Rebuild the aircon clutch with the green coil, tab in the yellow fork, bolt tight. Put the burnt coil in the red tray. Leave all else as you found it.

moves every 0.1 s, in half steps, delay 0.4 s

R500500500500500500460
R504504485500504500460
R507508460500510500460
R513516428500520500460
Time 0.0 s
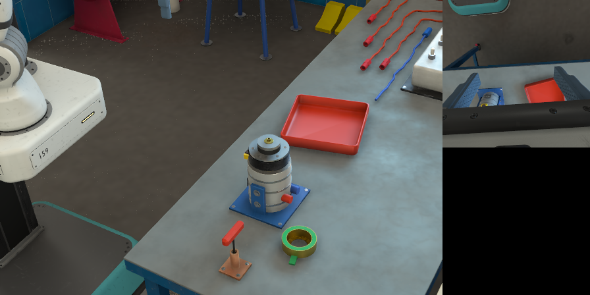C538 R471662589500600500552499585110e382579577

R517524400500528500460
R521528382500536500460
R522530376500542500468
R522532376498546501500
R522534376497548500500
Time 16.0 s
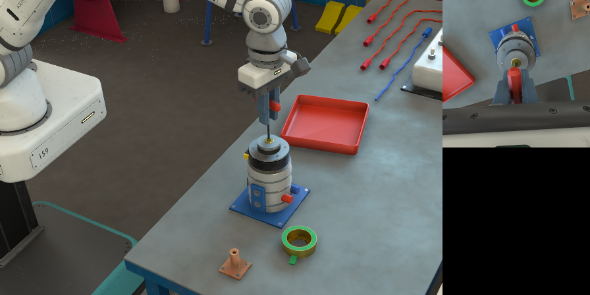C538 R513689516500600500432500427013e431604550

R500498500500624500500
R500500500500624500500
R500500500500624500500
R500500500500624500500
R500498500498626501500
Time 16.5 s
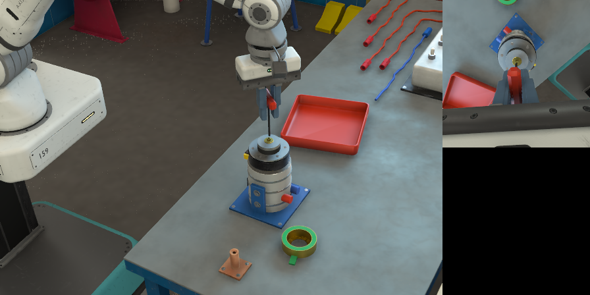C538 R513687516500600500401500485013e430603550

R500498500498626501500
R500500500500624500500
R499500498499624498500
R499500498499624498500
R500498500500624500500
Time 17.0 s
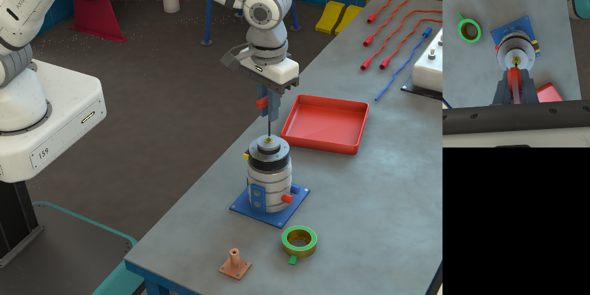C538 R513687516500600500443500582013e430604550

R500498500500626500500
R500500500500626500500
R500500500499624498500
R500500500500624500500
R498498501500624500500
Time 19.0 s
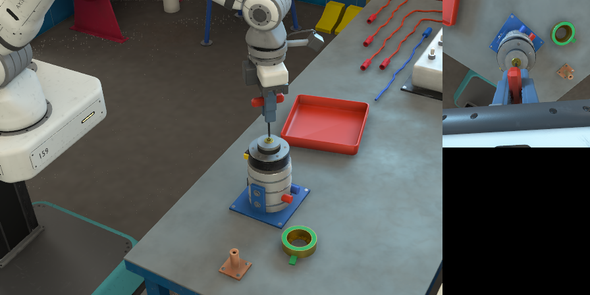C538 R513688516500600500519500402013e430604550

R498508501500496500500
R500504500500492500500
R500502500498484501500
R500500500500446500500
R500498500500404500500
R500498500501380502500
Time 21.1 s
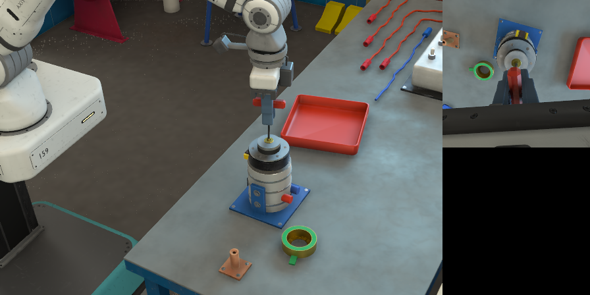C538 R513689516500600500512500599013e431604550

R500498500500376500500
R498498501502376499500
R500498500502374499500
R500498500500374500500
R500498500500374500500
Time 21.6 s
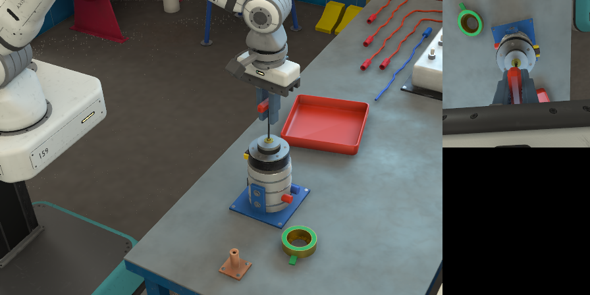C538 R513689516500600500416500554013e431604550

R500498500500384500500
R500492500500432500500
R500488500500492500500
R500486500500556500500
R498494501500600500500
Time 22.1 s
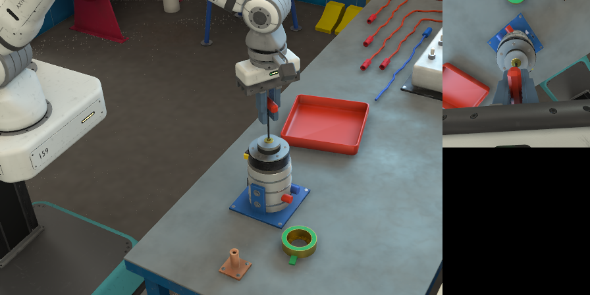C538 R513689516500600500414500448013e431604550

R500498500499620498500
R500498500499622498500
R500498500500624500500
R500500500500624500500
R500500500498624501500
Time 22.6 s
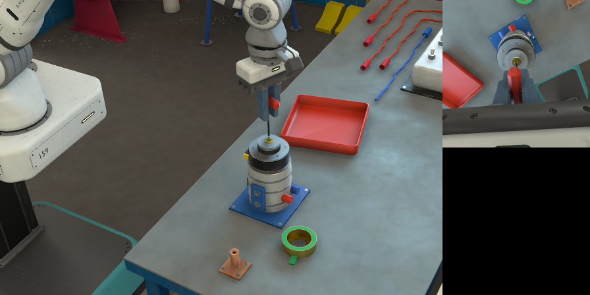C538 R513687516500600500411500454013e430604550

R500500500498624501500
R500500500500624500500
R500500500499626498500
R500498500499626498500
R500498500500624500500
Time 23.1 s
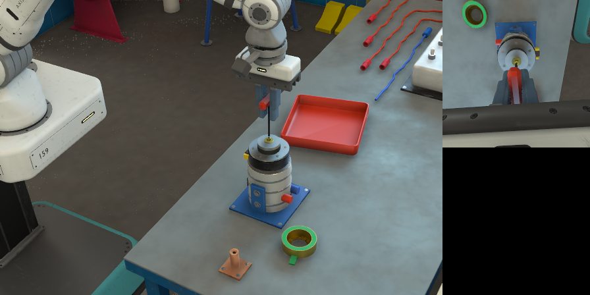C538 R513687516500600500419500559013e430603550

R499500498500624500500
R499500498500624500500
R498498501499626498500
R500498500499626498500
R500498500500624500500
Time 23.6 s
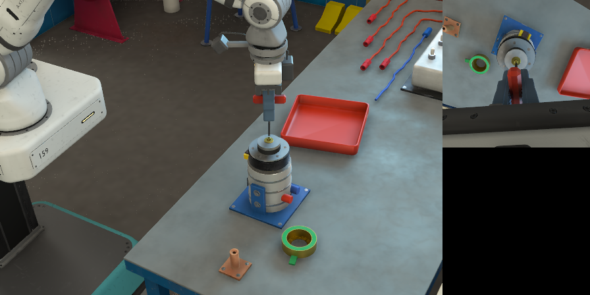C538 R513687516500600500517500599013e430604550

R500500500500624500500
R498500501500624500500
R498500501499626498500
R498500501499626498500
R500502500500624500500
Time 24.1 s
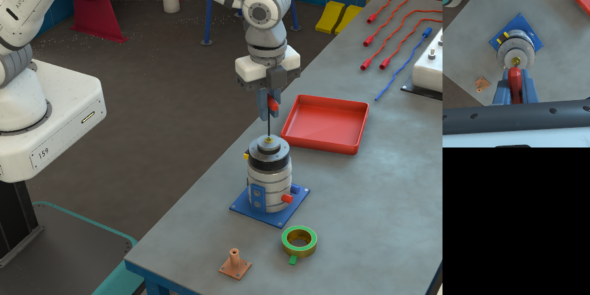C538 R513687516500600500596500529013e430604550

R500500500500624500500
R500500500500616500500
R498498501498576501500
hold
R500500500500506500500
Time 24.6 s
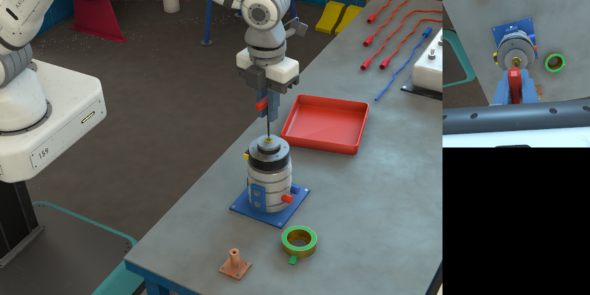C538 R513687516500600500568500427013e430603550

hold
hold
R500502500
R500504500
R500506500500496500500
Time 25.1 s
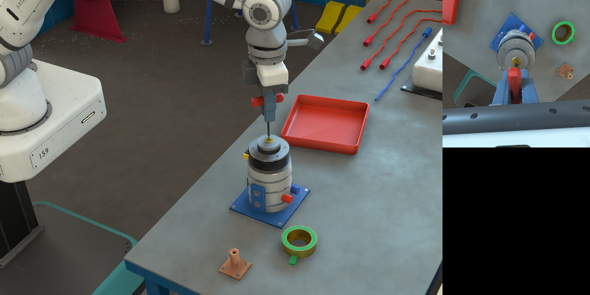C538 R513688516500600500519500402013e430604550

R498508501500494500500
R498506501500492500500
R500502500500484500500
R500498500500446500500
R500498500500404500500
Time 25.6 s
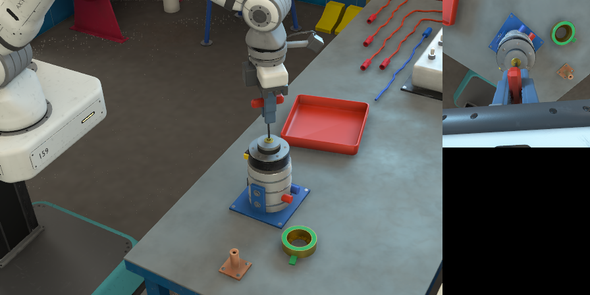C538 R513688516500600500519500402013e430604550

R500498500500380500500
R502498499501376502500
R502498499503376500500
R500498500502376499500
R500498500502374499500
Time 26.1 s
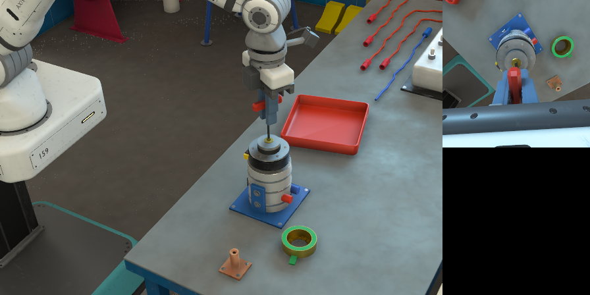C538 R513689516500600500554500416013e430604550

R500498500500374500500
R502498499500374500500
R500498500500376500500
R500498500500376500500
R500498500500374500500
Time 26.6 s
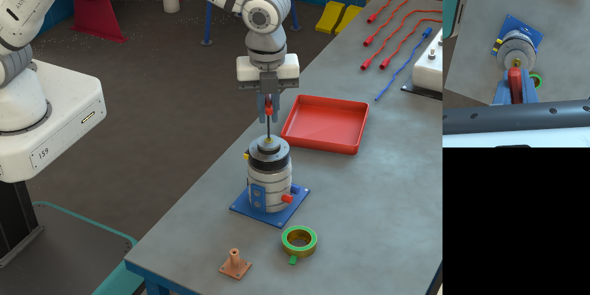C538 R513689516500600500599500512013e430604550

R500498500500374500500
R500498500500374500500
R500498500500376500500
R500498500500376500500
R500498500500374500500
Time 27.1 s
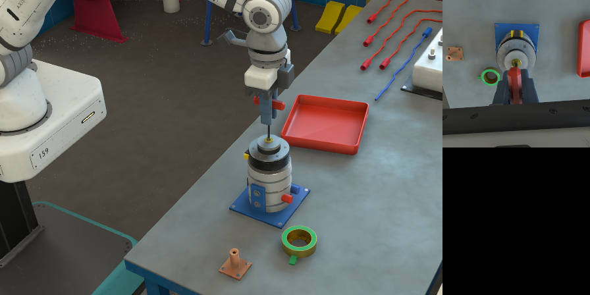C538 R513689516500600500533500594013e431604550

R500498500500374500500
R500498500500374500500
R500498500502374499500
R500498500502376499500
R500498500500376500500
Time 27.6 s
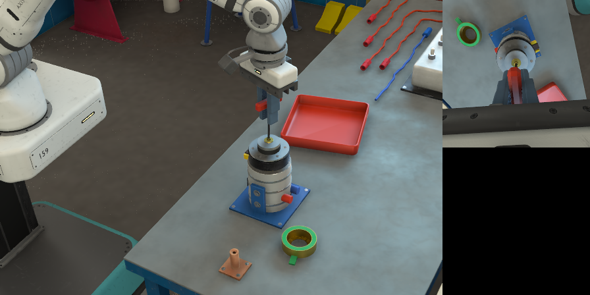C538 R513689516500600500430500571013e431604550

R500498500500374500500
R500498500500382500500
R500498500502424499500
hold
hold
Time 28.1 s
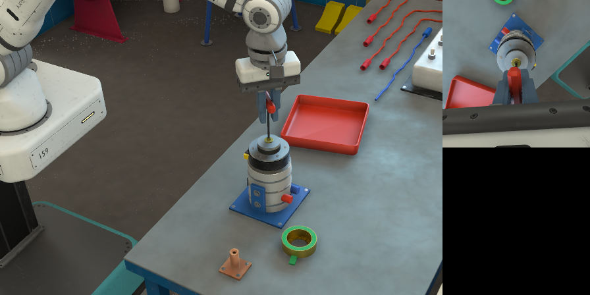C538 R513689516500600500405500469013e431604550

hold
R500492500499508498500
R500488500499522498500
R500488500500560500500
R500494500500598500500
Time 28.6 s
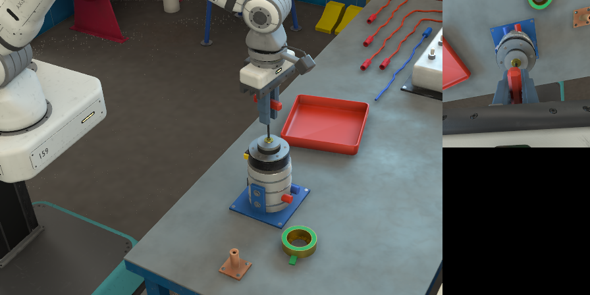C538 R513689516500600500436500423013e431604550

R500498500500620500500
R500498500498624501500
R500498500498624501500
R501500502499624498500
R500498500499624498500
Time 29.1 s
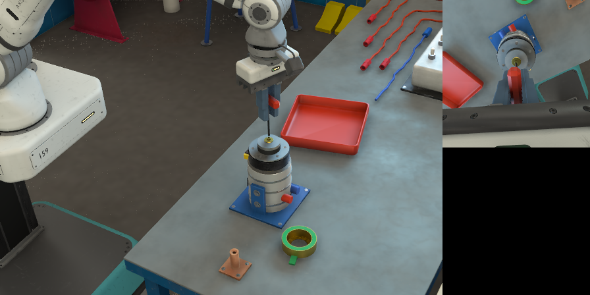C538 R513687516500600500411500454013e430603550

R500498500500624500500
R500500500500624500500
R500500500500626500500
R499498498500626500500
R499500498500624500500
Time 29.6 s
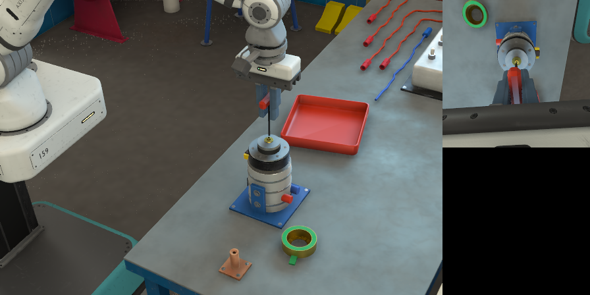C538 R513687516501600500419501559013e430603550

R500500500500624500500
R500498500498624501500
R500498500498626501500
R500500500499626498500
R498500501499624498500
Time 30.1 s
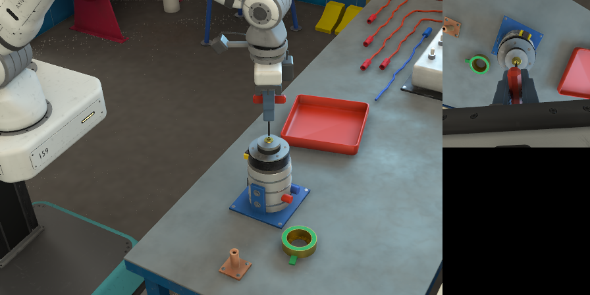C538 R513687516500600500517500599013e430604550

R497498500499624498500
R500498500500624500500
R500500500500626500500
R500502500500626500500
R498502501499624498500
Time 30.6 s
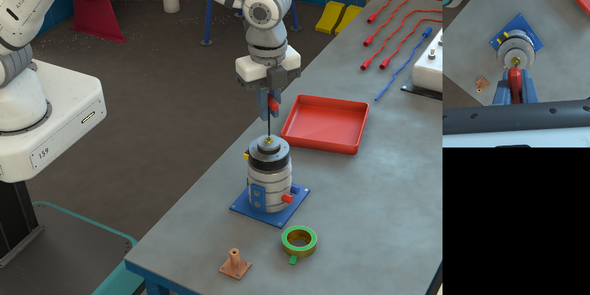C538 R513687516500600500596500529013e430604550

R498500501497624500500
R498498501498616501500
R500500500500576500500
hold
R500498500500506500500
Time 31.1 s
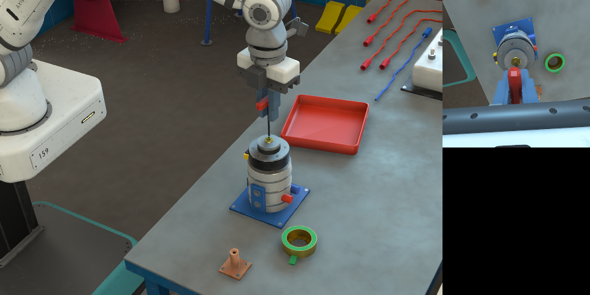C538 R513687516500600500568500427013e430604550

hold
hold
R498504501
R498506501
R498508501500498500500
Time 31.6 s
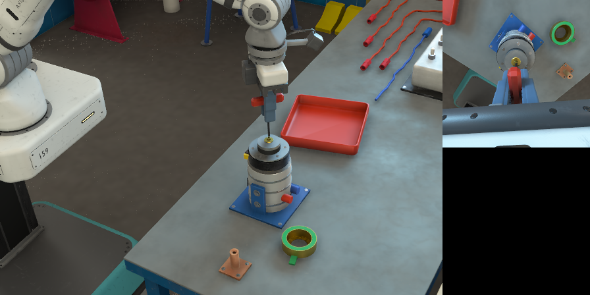C538 R513687516500600500519500402013e430604550

R500508500500494500500
R500506500500492500500
R500502500500484500500
R500500500500446500500
R500500500500404500500
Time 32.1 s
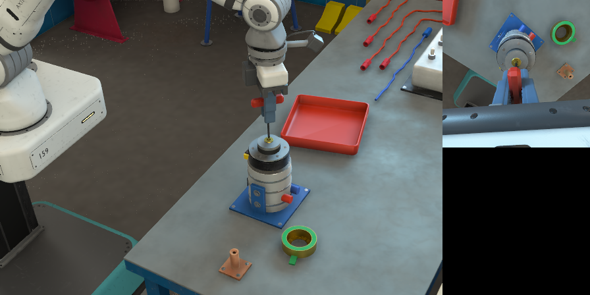C538 R513688516500600500519500402013e430604550

R500500500502380499500
R500500500503376500500
R500500500501374502500
R500500500500374500500
R500500500502374499500
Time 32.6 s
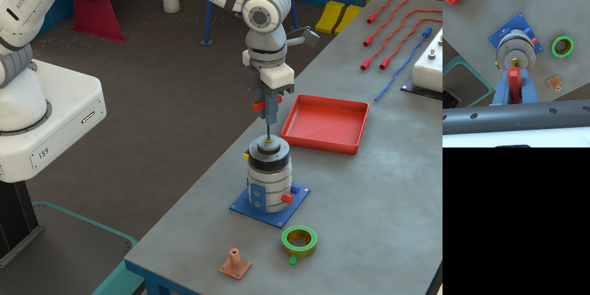C538 R513689516500600500554500416013e430604550

R500500500503376500500
R501500502501376502500
R501500502500374500500
R501500502500374500500
R501500502500374500500
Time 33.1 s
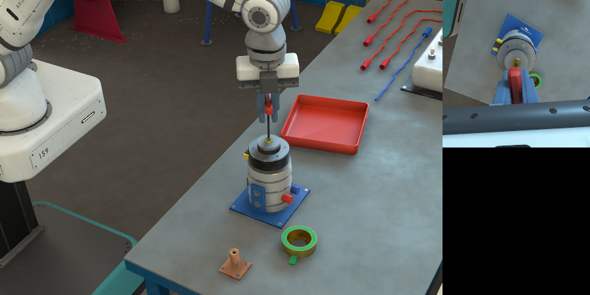C538 R513689516501600500599499512013e430604550

R501500502501376502500
R501500502503376500500
R500500500502374499500
R500500500502374499500
R501500502500374500500
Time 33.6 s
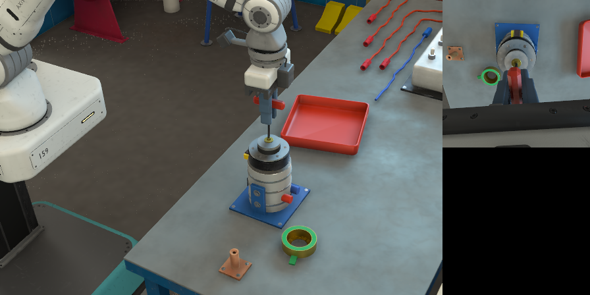C538 R513689516500600500533500594013e431604550

R501500502500376500500
R500500500502376499500
R500500500502374499500
R500500500502374499500
R498500501500374500500
